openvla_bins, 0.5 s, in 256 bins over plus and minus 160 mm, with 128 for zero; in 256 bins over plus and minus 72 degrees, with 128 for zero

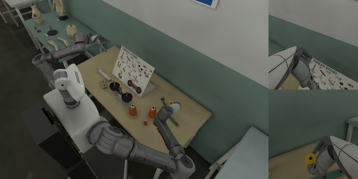R 285 108 1273, -8 -8 99, 99 -9 7, 25, tips 14 20 134, 17 74 135, 7 48 68, -11 46 60. L -217 -358 1341, 76 47 44, -10 76 -64, 74, tips 9 10 133, 16 -112 134, 7 -47 80, -11 -43 71. Base. Camera 1192, 0 -64 -77

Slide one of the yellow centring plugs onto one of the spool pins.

27 86 128 128 113 110 24 128 128 128 128 128 128 128 128 128 128 128 128 128 128 128 128 128 128 180 128 128 128 128 128 128 128 128 128 128 128 128 128 128 128
